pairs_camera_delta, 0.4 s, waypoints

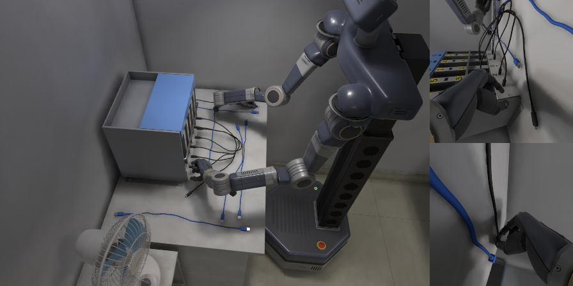R 206 -201 1754, 81 47 35, 18 -77 61, 0, tips 15 38 124, 15 59 127, 7 44 70, -10 40 61, -21 40 55. L -91 135 1408, -70 32 64, -18 79 -59, 9, tips 15 -30 125, 15 -64 125, 7 -43 74, -10 -40 66, -22 -39 60. Base. Camera 1234, -2 -64 -77

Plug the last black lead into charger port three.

R: position x=+0 y=-12 z=-16 rotation rx=+0.0 ry=-0.6 rz=+0.8 thumb thumb_x=+0 thumb_y=+6 thumb_z=-2 index index_x=+1 index_y=-10 index_z=-3 middle middle_x=+0 middle_y=+0 middle_z=-4 ring ring_x=+0 ring_y=+1 ring_z=-3 little little_x=+0 little_y=+0 little_z=-3 | L: position x=-1 y=+0 z=+0 rotation rx=+0.0 ry=-0.4 rz=-0.3 grip=-1 thumb thumb_x=+0 thumb_y=+0 thumb_z=+0 index index_x=+0 index_y=+0 index_z=+0 middle middle_x=+0 middle_y=+0 middle_z=+0 ring ring_x=+0 ring_y=+0 ring_z=+0 little little_x=+0 little_y=+0 little_z=+0 | base forward=+1 left=+0 turn_left=+0.0
